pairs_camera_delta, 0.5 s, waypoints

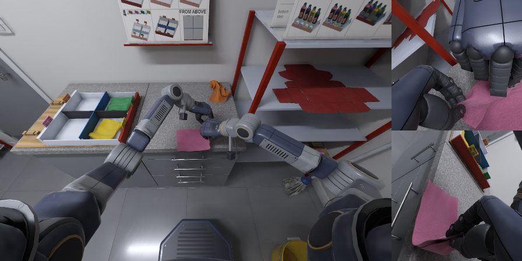R 56 27 675, 0 26 97, -97 -24 6, 0, tips 12 41 124, 23 48 125, 4 52 126, -10 43 56, -22 42 51. L 48 -38 728, 15 59 79, -98 22 2, 0, tips 16 -42 123, 23 -56 125, 6 -55 125, -10 -42 56, -22 -42 51. Base. Head 0 52. Camera 635, 0 -61 -79

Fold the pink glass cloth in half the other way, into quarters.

R: position x=-51 y=+3 z=-3 rotation rx=-0.7 ry=+5.1 rz=-10.1 thumb thumb_x=+5 thumb_y=+23 thumb_z=-10 index index_x=-3 index_y=-10 index_z=-5 middle middle_x=+1 middle_y=-12 middle_z=-7 ring ring_x=+0 ring_y=+0 ring_z=+0 little little_x=+0 little_y=+0 little_z=+0 | L: position x=-51 y=+3 z=+0 rotation rx=+0.9 ry=+4.2 rz=-2.8 thumb thumb_x=+1 thumb_y=-13 thumb_z=-5 index index_x=-1 index_y=+7 index_z=-3 middle middle_x=-1 middle_y=+7 middle_z=-3 ring ring_x=+0 ring_y=+0 ring_z=+0 little little_x=+1 little_y=+1 little_z=+0 | base forward=+0 left=+0 turn_left=+0.0
